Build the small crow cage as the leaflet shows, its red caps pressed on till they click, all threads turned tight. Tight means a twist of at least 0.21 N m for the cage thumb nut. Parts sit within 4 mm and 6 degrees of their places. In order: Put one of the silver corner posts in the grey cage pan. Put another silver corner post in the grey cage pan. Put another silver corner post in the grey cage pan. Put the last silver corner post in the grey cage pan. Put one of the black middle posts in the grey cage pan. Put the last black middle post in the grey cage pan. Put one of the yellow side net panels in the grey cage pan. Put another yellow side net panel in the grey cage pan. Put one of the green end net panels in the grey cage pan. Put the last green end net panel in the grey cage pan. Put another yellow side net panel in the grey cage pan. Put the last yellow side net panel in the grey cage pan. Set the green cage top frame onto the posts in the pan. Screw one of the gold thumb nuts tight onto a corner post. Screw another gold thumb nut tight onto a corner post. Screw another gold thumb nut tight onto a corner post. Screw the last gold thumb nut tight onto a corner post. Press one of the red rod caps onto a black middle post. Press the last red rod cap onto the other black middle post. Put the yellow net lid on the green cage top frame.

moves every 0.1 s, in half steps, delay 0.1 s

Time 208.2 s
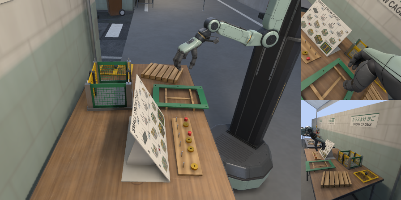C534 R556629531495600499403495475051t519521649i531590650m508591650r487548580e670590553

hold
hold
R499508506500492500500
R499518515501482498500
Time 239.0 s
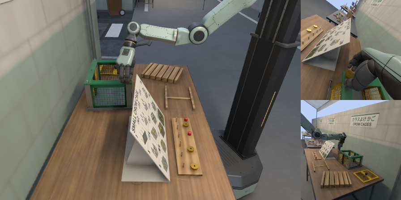C534 R477637504499600496469496405040t519526649i530585650m508585650r487551572e568583538

R522500468m500499500r500498505
R512500457t501504500r500498505
R492500452t502507499
R470500461t500509499
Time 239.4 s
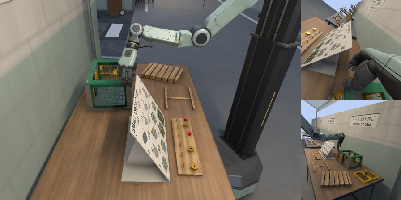C534 R479636497498600494469494405043t521522649i531584650m508584650r487548579e571586536

R455500483t497509499
R455498510t495506499
R465500532t494501500
R487500545t494497500
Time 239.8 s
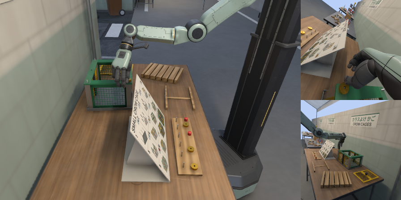C534 R472637495499600494469494405029t522536647i531584650m508584650r487548580e564579534

R508500548t495493501
R529502536t498490502
R543502516t501488502
R544502492t505491501
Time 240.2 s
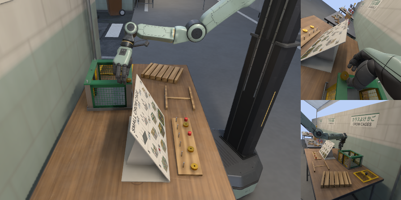C534 R474636503498600494469494405034t512531648i531584650m508584650r487548580e565580538

R535500470t508496501
R515500456t508500500
R491502454t505504500
R470500465t502507499
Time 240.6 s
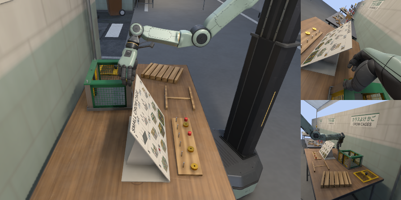C534 R479637497498600494469494405045t521520649i531584650m508584650r487548580e571586536

R457500484t499509499
R456500508t494509499
R463498531t492504500
R484500546t490499501
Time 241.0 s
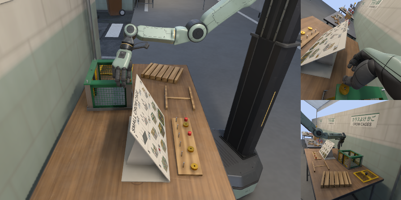C534 R472636494498600494468494405030t526535647i531584650m508584650r487548580e564579534

R507502550t491493501
R529504541t494489502
R543502521t499486502
R544502492t504489502
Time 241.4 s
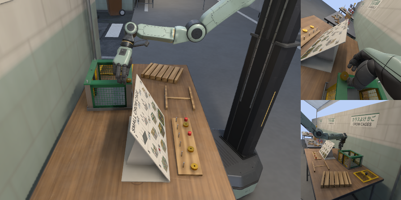C534 R474636503498600494469494405033t512532648i531584650m508584650r487548580e565580538

R535502470t507494501
R512502457t506499501
R491500454t506504500
R471500464t503508499
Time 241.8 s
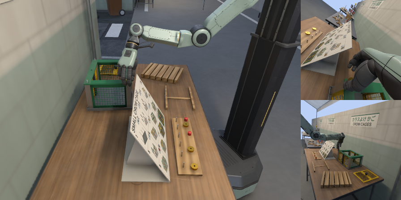C534 R479636497498600494469494405048t520517650i531584650m508584650r487548580e571586536

R458500482t499512499
R454500507t494512499
R461500530t491507499
R484502548t490500500
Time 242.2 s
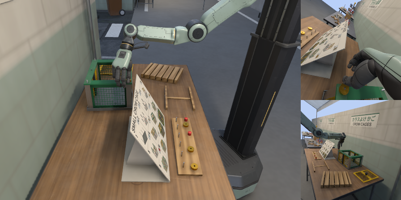C534 R472636494498600495468494405031t526534648i531584650m508584650r487548580e564579534

R506502552t492495500
R529502541t495490501
R545500517t499488502
R545502490t503490502
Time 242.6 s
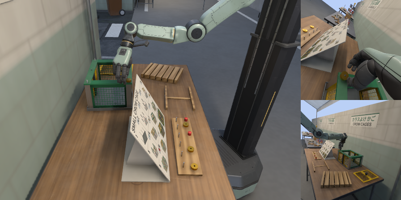C534 R474636503498600494469494405033t512532647i531584650m508584650r487548580e565580538

R533502469t506495502
R512502457t507500501
R492502452t507505500
R472500462t504510499
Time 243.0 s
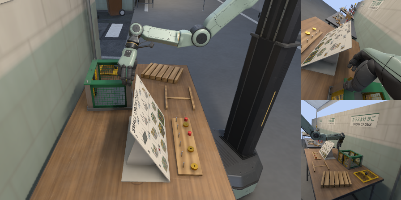C534 R479636498498600494468494405048t520517650i531584650m508584650r487548580e571586536

R458500482t500513499
R454500507t495512498
R463500531t492506499
R484500546t491501499
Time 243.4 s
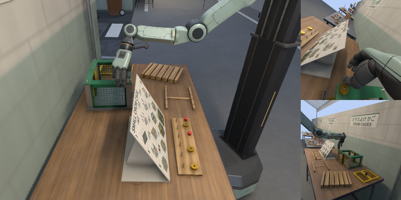C534 R472636494499600495468494405031t525534648i531584650m508584650r487548580e564579534

R507500550t493496501
R531502537t496491502
R542502523t500488502
R535506515506500496500t505488502
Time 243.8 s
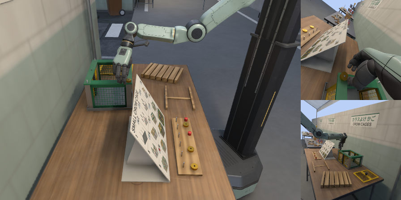C534 R474636503497600494469494405030t511535647i531584650m508584650r487548580e565580538

R517508511512500494500t508493502
Rt504498501
R499500502t502502500
hold
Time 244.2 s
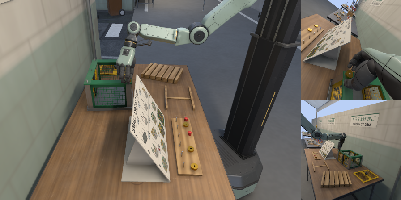C534 R477637505500600499469499405040t519525649i531584650m508584650r487548580e568583538

hold
hold
hold
hold
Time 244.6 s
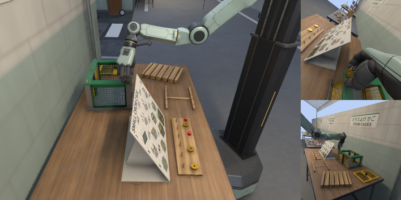C534 R477637505500600499469499405037t519528649i531584650m508584650r487548580e568583538

R498498495495500502500
R499496488492500503500
R511498477494500504500
R521500466
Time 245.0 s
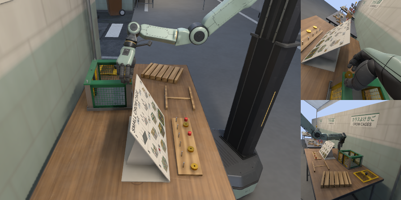C534 R477636504498600496469495405038t519527649i531584650m508584650r487548580e568584538

R510500456
R491500454t502506499
R471500464t500508499
R455500483t497509499
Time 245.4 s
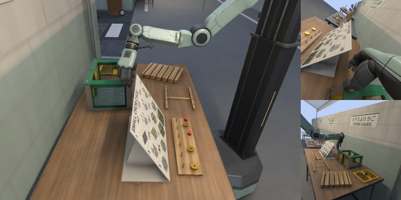C534 R478637495498600495469495405040t523525649i531584650m508584650r487548580e570585535

R447498508t494506499
R454500531t493501500
R481500549t497498500
R509498555t500496500
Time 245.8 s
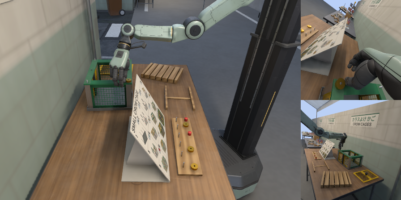C534 R469637498498600495469495405032t519533648i531584650m508584650r487548580e561575535

R537496542t501496500
R551498523
R537504507506500496500
R512504497512500494500
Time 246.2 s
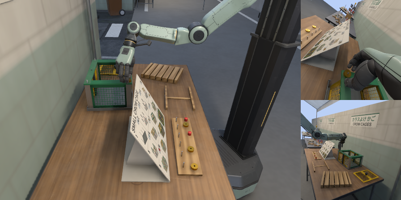C534 R477636506498600495469495405036t519529648i531584650m508584650r487548580e568583539

R498502495509500495500
hold
hold
hold
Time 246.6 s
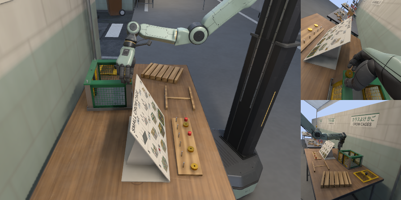C534 R477637505500600500469500405036t519529648i531584650m508584650r487548580e568583538

hold
R500500500
hold
hold
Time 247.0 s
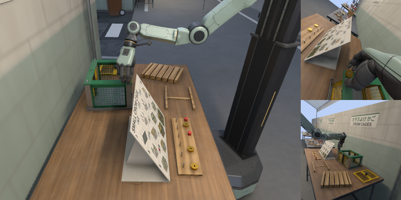C534 R477637505500600500469500405036t519529648i531584650m508584650r487548580e568583538

hold
R498498495494500504500
R498498486488500506500
R510498476492500503500
R518498467
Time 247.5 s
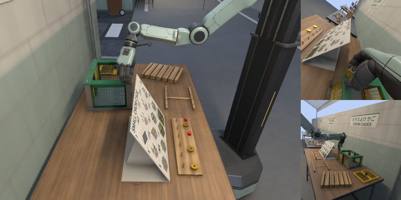C534 R477637504498600496469496405037t519528648i531584650m508584650r487548580e568584538

R510500456t502504500
R493502450t503508500
R470500457t501511499
R451500472t497514499
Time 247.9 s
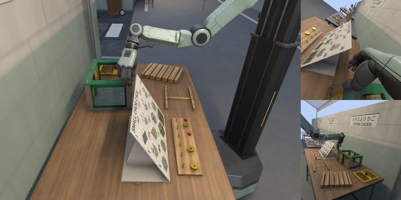C534 R479637496498600495468495405046t523519649i531584650m508584650r487548580e570585535

R445500504t494510499
R457500535t497502500
R485496555t499497500
R514496558t500495500
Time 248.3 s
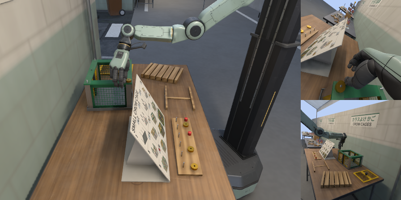C534 R469637496499600495469495405031t520534648i531584650m508584650r487548580e560575535

R540500542
R550500520
R535504506505500498500
R512504499512500494500
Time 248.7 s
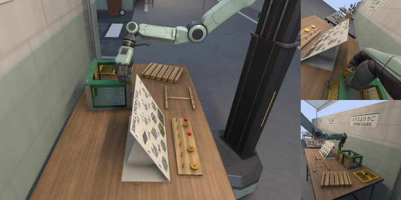C534 R476636505497600495469494405036t520529648i531584650m508584650r487548580e567583539

hold
hold
hold
hold
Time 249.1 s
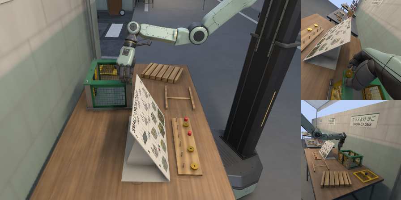C534 R477637505500600500468500405036t520529648i531584650m508584650r487548580e568583538

hold
hold
hold
Rt500503500i500498500m500497500
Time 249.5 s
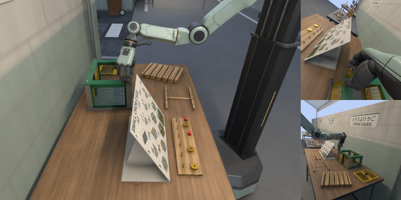C534 R477637505500600500468500405036t520529648i531584650m508584650r487548580e568583538

Rt500505500i500496500m500495500
Rm500495500
Rt500504500i500496500m500495500
Rt500503500i500496500m500495500
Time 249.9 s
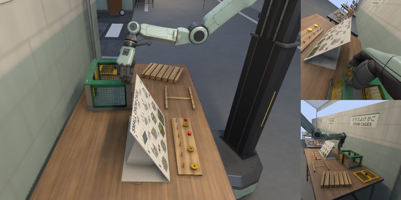C534 R477637506500600500468500405028t520533648i531581650m508580650r487548580e568583538

Rt500498500m500495500
Ri500496500m500499500
Ri500496500
Ri500496500m500501499
Rt500505500i500499500m500497499
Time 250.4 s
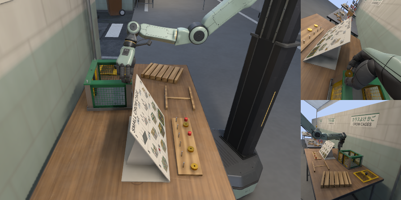C534 R477637505500600500468500405025t520532648i531576650m508576650r487548580e568583538

Rt501514497i499495498m500492497r500500497
Rt502522494i498491497m500489496r500500496
R500500500500508500500t501516495i499493497m500491497
R500500500502524501500t501516496i499492498m499490497r500500496
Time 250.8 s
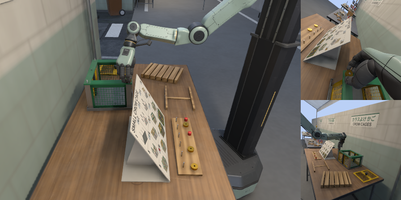C534 R477637505500600500468500405021t520535648i530575650m508575649r487548577e568583538

R501500498502538501500
R500500500500550500500t502518495i498491498m499489496r500500497
R499500502500558500500t504521494i498491497m499487495r500501497
R499500502500560500500t505523493i498491497r500501497
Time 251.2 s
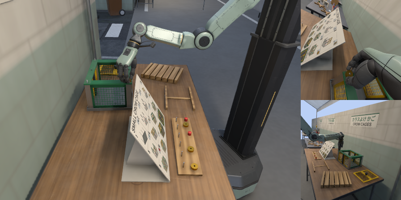C534 R477637505500600500440500420021t517535648i531573650m508575650r487548573e575590537

R499500502500558500500t506524492i498490496m499486494r500501497
R499500502500558500500r500501497
R499500502502558501500
R499500502502560501500
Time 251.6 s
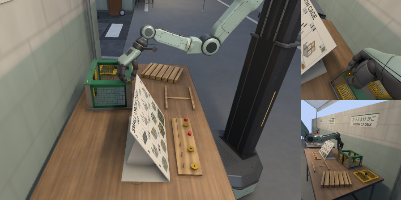C534 R477637505500600500411500454019t516536648i531573649m507575650r487550569e584597534

R499500502500560500500t508522493m500486494r500502499
R499500502500560500500
R499500502501558498500
R499500502501558498500
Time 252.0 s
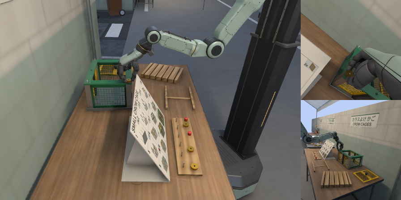C534 R477637505500600500400500497018t516536648i531573649m508575650r487552568e589599529

R500500504503558499500t510522493i498491497
R500500504502550501500
R500500504500536500500t512523493
R502500505501520498500
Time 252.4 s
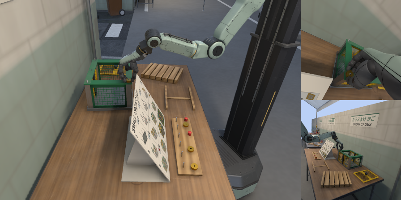C534 R477637505500600500406500534018t514536647i531572649m508575650r487552568e588598524

hold
Rt514523493m499484494
hold
hold
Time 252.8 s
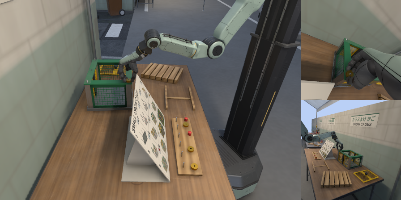C534 R477637505500600500408500539018t515536648i531572649m508575650r487552568e587597523

hold
R502500505t514523492m500485492
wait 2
R502500505498520499500t514524492m499484493
R502500505498536499500
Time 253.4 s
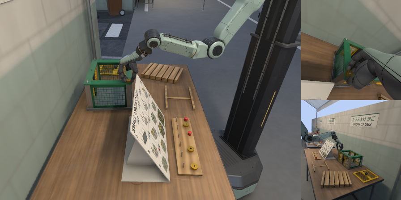C534 R477637505500600500408500539018t516536648i532572649m508575650r487552568e587597523

R502500505501542498500
R501500503501540498500
R502500505501528498500
R502500505t514524492
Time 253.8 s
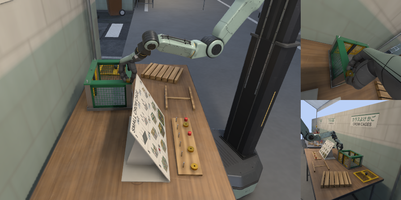C534 R477637505500600499421500562019t517536648i532572649m508575650r487552568e584594519

hold
Ri497489497m499487494
hold
hold
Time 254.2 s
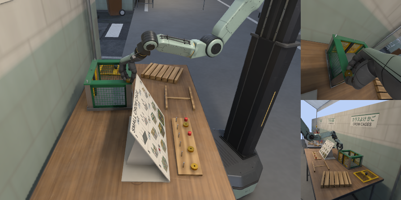C534 R477637506500600500424500565019t520535648i531574649m507572649r487552568e583593519

hold
R499500497500516500500
R499500497500530500500
R497500496500536500500i498487496m501491496
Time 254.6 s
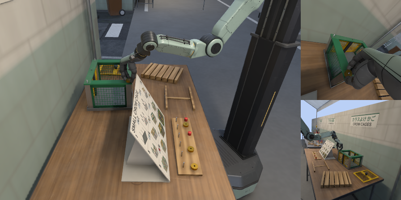C534 R478637506500600500429500571019t520535648i531575650m507570648r487552568e582593518

R497500496500534500500
R497500496500520500500
hold
R497500496498502499500t504524492
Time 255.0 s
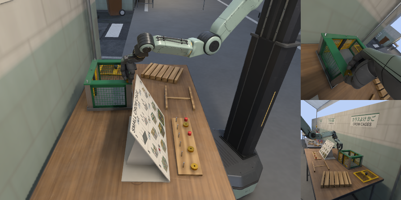C534 R478637506499600500443499582018t525535648i531574650m508571648r487552568e578589515

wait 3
Rt503524493
hold
hold
Rt501512497i498494498m500495498
Rt500500499i500499500m500499500
Rt500499500i500501500m500501500
hold
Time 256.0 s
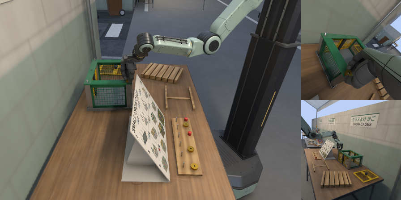C534 R477637506500600500444500583020t523534649i531575650m507572649r487552568e578588515

Rt501500500i500501500m500501500
Ri500501500m500501500
Rt501496500i500506500m500506500r500500501
Rt498491499i499511499m501513500r500498505
Rt497492500i499509500m501516501r500499506
Rt496497500i499504500m501509501r500499506
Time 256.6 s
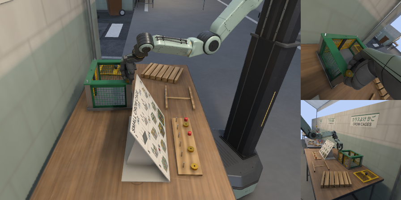C534 R477637505499600500444500583032t524529649i531581650m508578649r487551569e578588514

Rm500502500r500499506
Rm500498500r500498505
Rt499501500r500498504
hold
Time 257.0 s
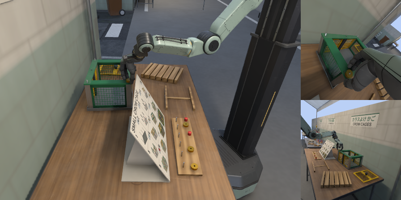C534 R477637505500600500444500583041t520526649i530586650m508587649r487549577e578588514

hold
Rr500500501
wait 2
R499500502501480498500t500503500i500497500m500497500
R498500504503462499500t500505500i500495500m500495500
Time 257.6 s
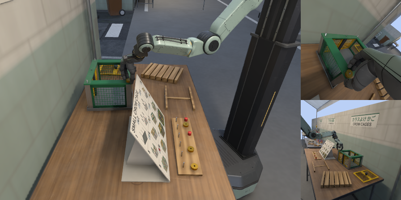C534 R477637505500600500442500582040t520526649i530585650m508586650r487548580e578588514

R500500504502460501500i500495500
R501500503500468500500t500504500i500495500m500495500
R502500501500482500500t500504500i500495500m500495500
Ri500495500m500495500
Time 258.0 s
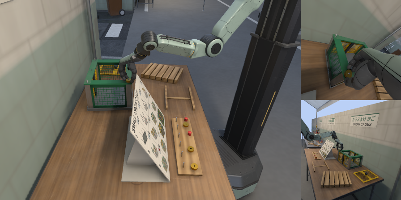C534 R477637506500600501423500563029t520531649i530579650m508580650r487548580e583593518

Rt500499500i500495500m500495500
Rt500498500i500495500m500495500
Ri500499500m500495500
R500500500500502500500m500495500
